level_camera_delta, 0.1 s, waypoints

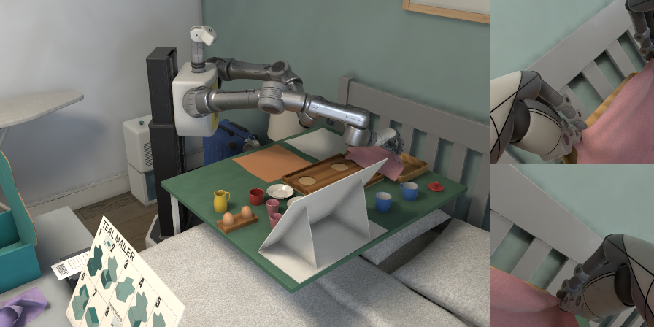R 588 855 1717, 54 82 19, 77 -57 27, 0, tips 18 47 134, 27 55 136, 4 52 135, -11 51 132. L 472 852 1867, 42 90 10, -88 43 -20, 0, tips 20 -55 130, 28 -62 136, 5 -59 135, -11 -53 132. Base. Camera 978, -1 47 88, 100 1 0

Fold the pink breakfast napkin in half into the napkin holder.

R509508506500500500500t505540477i491475487m502489494r500500500 L509509508500501499500t503474484i493524489m500511494r500500500 B500500500
